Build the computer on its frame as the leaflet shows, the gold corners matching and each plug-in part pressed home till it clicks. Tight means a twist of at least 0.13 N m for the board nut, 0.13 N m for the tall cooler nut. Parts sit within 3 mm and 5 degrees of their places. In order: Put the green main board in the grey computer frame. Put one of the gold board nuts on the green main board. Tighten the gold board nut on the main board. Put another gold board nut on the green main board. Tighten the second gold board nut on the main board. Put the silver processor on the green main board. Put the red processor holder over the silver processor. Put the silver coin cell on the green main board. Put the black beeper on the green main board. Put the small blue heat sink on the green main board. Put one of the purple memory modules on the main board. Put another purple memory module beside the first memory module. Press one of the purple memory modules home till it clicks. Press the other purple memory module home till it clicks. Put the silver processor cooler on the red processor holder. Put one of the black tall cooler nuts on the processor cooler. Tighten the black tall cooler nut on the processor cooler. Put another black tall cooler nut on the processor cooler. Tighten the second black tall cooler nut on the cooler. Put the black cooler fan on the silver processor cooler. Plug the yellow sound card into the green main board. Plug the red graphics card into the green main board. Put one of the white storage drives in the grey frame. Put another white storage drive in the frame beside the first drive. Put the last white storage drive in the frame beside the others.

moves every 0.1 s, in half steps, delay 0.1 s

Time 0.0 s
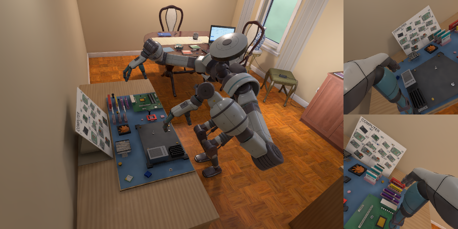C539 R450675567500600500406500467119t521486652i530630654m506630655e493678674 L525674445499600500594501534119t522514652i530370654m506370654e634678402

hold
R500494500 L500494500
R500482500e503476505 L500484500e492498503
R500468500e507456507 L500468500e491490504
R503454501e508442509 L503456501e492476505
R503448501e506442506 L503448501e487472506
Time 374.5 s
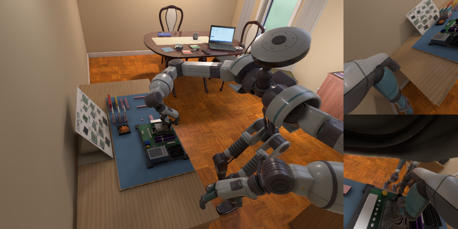C539 R516715488500600501600500501003t523541633i531573636m509554589e525657588 L565677340500600499600500500119t522514652i530370654m506370654e702611318

R499504498499544498500m500500496
R499504498499544498500m500500496
R499506498500544500500m500500496
R498506501498544501500
R498506501497544499500m500500496e528492539
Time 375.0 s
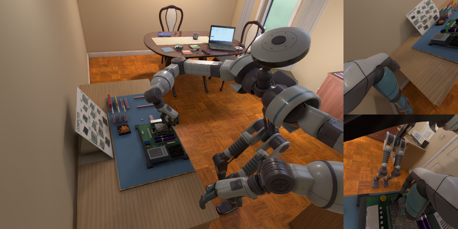C539 R516715488499600501593501464003t521541634i527573636m509554582e530656596 L565677341500600499600500500119t522514652i530370654m506370654e702611318

R498508501497544499500
R498508501500544500500
R499508503500544500500t509526485m500501499
R499508503498544501500
R499506503497542499500
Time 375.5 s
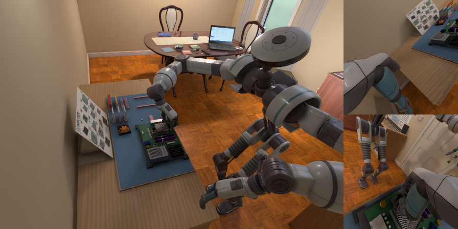C539 R515715488500600501573501432003t519541633i527573636m509555579e537654605 L565677341500600499600500500119t522514652i530370654m506370654e702611318

R500506504497528499500
hold
hold
Rt509520490i504482489
Rt503507497i501493497
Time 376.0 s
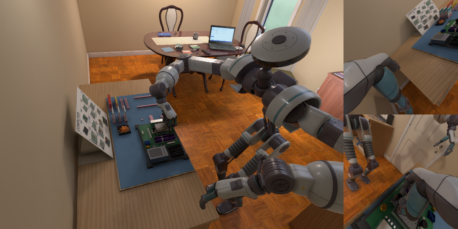C539 R515715487500600500562500421002t519541633i527572636m509555579e539654608 L565677341500600499600500500119t522514652i530370654m506370654e702611318

Rt499500500i501500500
Rt499499500i500501500
Rt500498500
Ri500502500
Rt501496500i500503500
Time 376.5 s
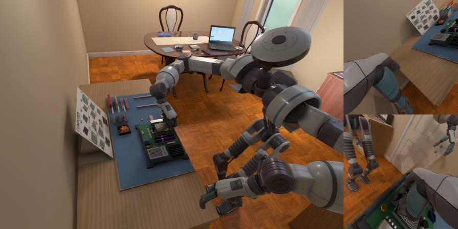C539 R515715488500600500561500421004t519540633i527574636m509555579e540654609 L565677341500600499600500500119t522514652i530370654m506370654e702611318

Rt502496500i499507500m500499504
Rt503498500m500499508
Rt503500500i499503499m500498509
R500498500t503501500i500499499m500500508
R500490500m500500506
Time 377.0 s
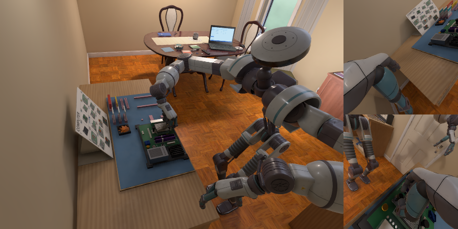C539 R515716488500600500561500421010t522537633i526580635m509553587e540654609 L565677341500600499600500500119t522514652i530370654m506370654e702611318

R500480500i500499500e497484502
R500464500m500501502
R500456500
R500468500
R500488500m500500501
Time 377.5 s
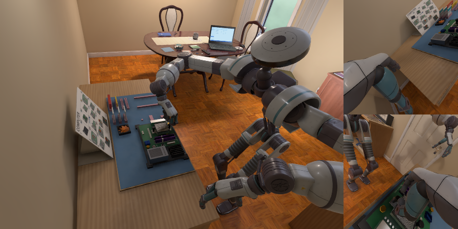C539 R515708488500600499561500421009t523537633i526579635m509555592e539650609 L565676341500600499600500500119t522514652i530370654m506370654e702611318

R500500500502500499500t501500500
hold
hold
Ri500500501
Rt500497505i499505507m499500505
Rt500483516i500521517m498504526
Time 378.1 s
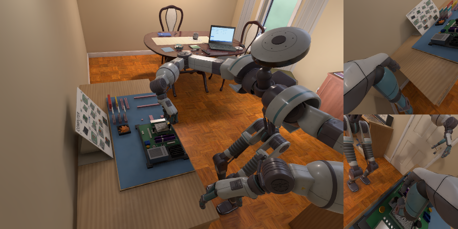C539 R515707488500600500561500421009t524537633i526579636m509554593e539650609 L565677341500600499600500500119t522514652i530370654m506370654e702611318

Rt500468520i502538518m498530550
Rt501459513i505539510m499559552
Rt499467503i504526501m502569533
Rt497481499i506510500m502543511
Rt497491498i505506499m502523501
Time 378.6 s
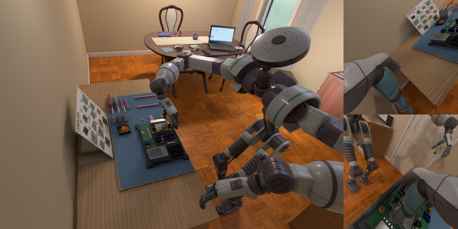C539 R515708488500600500561500421109t524492653i530626654m508617655e539650609 L565677341500600499600500500119t522514652i530370654m506370654e702611318

hold
Rt499504501i501499500m500499500
R490498499500506500500t500508501i500493501m500492500
R478498500500516500500t500510502i500490501m500489500
R454496499500532500500t500507500i500494500m500496500
